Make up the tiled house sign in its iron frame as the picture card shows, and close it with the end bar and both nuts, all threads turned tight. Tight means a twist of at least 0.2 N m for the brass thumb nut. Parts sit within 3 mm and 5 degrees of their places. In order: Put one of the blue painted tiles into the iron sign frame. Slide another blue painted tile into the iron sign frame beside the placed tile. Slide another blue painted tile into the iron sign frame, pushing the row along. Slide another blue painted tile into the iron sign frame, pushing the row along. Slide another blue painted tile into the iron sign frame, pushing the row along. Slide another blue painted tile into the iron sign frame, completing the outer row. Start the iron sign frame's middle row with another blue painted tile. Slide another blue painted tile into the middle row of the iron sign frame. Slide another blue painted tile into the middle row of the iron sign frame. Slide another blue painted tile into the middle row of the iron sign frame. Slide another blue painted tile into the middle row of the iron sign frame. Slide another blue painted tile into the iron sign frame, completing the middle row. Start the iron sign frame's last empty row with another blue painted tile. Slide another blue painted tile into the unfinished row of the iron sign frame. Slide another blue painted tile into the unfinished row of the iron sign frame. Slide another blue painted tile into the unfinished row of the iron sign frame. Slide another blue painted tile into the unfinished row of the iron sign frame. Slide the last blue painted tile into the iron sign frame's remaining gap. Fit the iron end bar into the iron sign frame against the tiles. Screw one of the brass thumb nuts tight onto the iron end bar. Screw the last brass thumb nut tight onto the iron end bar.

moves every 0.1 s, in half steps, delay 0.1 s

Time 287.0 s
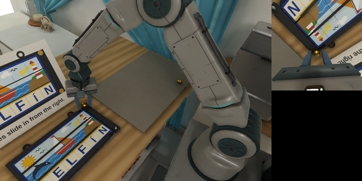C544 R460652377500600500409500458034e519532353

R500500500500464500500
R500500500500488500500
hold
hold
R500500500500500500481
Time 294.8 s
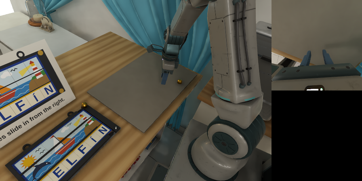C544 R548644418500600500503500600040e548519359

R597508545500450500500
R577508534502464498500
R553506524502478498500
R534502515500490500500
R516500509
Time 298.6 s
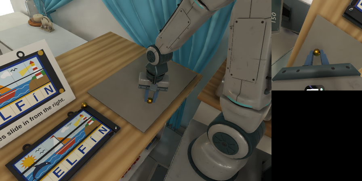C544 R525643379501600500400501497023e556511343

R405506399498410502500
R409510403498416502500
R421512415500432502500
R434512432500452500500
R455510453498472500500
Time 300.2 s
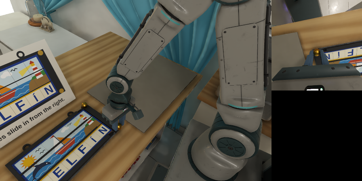C544 R497647350500600500433500426023e543514339

R492506508
R494508506
R494508504
R496506502
R498504502
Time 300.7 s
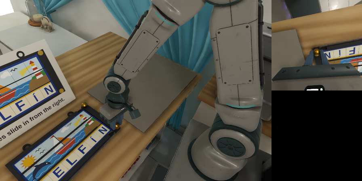C544 R495649352500600500433500426023e540515341

R500504500
R500504500
R500504500
R500504500
R500504500
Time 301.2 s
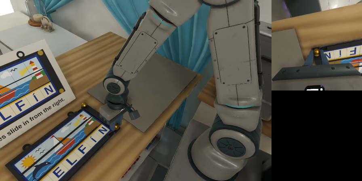C544 R495650352500600500433500426023e539516341

R500504502
hold
R500500500
hold
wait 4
R500500502502522498500
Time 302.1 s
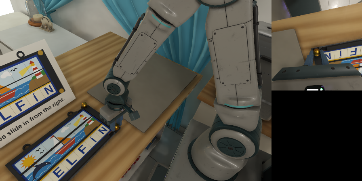C544 R495651352500600500433500426023e538516342

R500500502502550498500
R500500502500582500500
R500500502500604500500
R500500502500614500500
R500500500500616500500
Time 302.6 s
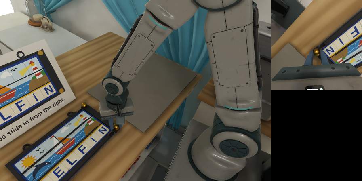C544 R495651352500600500402500480023e537516338

R500500500500618500500
R500500500500618500500e487502466
R500500500500618500500
R498500500500616500500
R498500500500616500500
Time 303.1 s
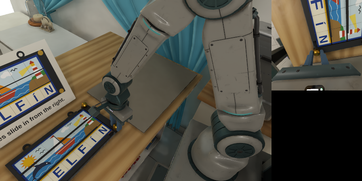C544 R495651352500600499444501583023e533516329

R498500500500616500500
R498500502500618500500
R498500502500618502500
R498500502500616502500e485506464
R498500502500616502500
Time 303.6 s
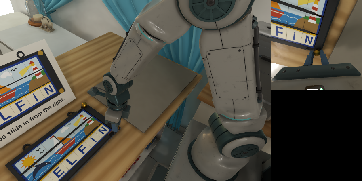C544 R495651351500600499544501590023e530518321

R498500502500618500500
R498500502500618500500
R498500502500618502500
R498500504500618502500
R498500504500616500500e480520451
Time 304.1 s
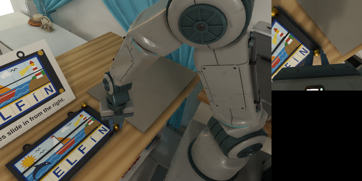C544 R495651351500600499599501515023e527520313

R498500504500616500500
R498498504502618500500
R498500504502618500500
R500498504502616500500
R500498504502614500500e476532449
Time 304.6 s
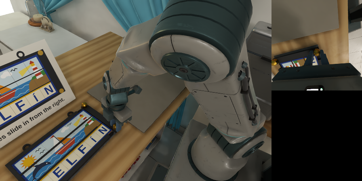C544 R495651351500600500553500415023e521527299

R500498504502598500500
R500498502502574500511
R500498502500542500500
hold
R502502500500502500500
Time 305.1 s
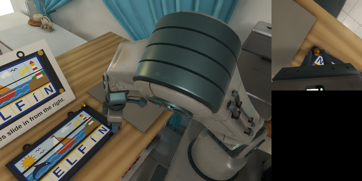C544 R495651352500600500500500400034e517531292

R502502500502496500500
R500500500500476500500
R500500500500450500500
R502500502500420500500e513480528
R502500500500396500500
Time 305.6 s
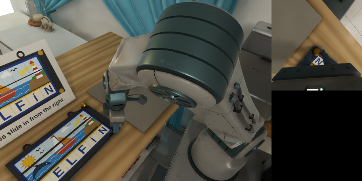C544 R495651352500600500533500406034e519529296

R500500500500384500500
R500500500500382500500
R500500500502382498500
R500500500502382498500
R500500500500382500500
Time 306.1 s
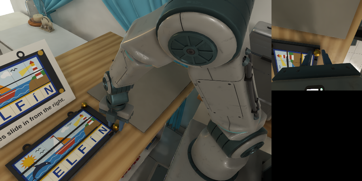C544 R495651352500600501596500472034e524523306

R502498502498384500500e517484543
R502498500500384500500
R500500498500382500500
R500500500500382498500
R500500502500382498500
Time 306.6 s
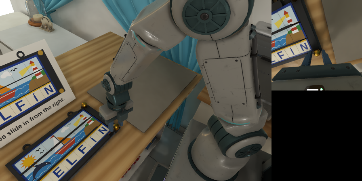C544 R495651352499600499571501571034e528519317

R500500500500382500500
R500500500500382500500
R500500500500382500500e511496526
R500500500500382500500
R500500500500384500500
